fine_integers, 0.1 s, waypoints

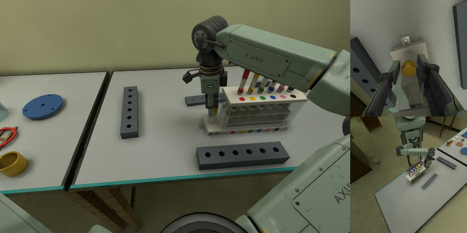R 656 101 95, 4 -17 -98, 97 23 0, 32. Base. Head 26 46. Camera 228 35 482, 62 30 -72, 44 -90 0
65560,10118,9547,18568,23577,-1681,3181,0,0,0,4534,8033

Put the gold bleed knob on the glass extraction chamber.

65200,9943,9547,12229,27182,-1129,3166,24,49,-3,4572,8036
